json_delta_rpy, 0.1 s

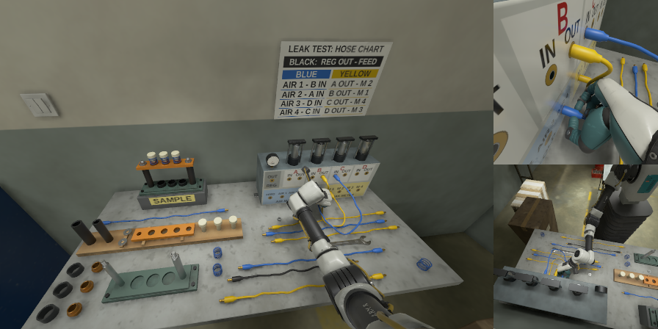R 535 -570 880, 49 -10 -86, -21 -98 0, 4, tips 19 33 107, 18 59 109, 7 44 68, -10 42 60, -21 41 55. Base. Head -22 33. Camera 85 -38 1498, 76 -31 -56, -38 -93 1

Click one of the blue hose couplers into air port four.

{"arm": {"position": {"x": -0.5, "y": 0.1, "z": 0.3}, "grip": 0.15, "index": {"index_x": 0.0, "index_y": 1.5, "index_z": -0.5}, "middle": {"middle_x": -0.5, "middle_y": 0.5, "middle_z": 1.2}}}
